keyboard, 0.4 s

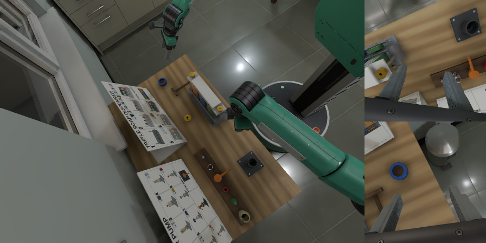R -231 797 667, -42 90 -12, -28 0 96, 72. L 95 689 217, 0 100 0, 0 0 -100, 56. Camera 958, -16 94 31, 99 17 0

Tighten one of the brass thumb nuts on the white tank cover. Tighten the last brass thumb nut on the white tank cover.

R> r2 w2
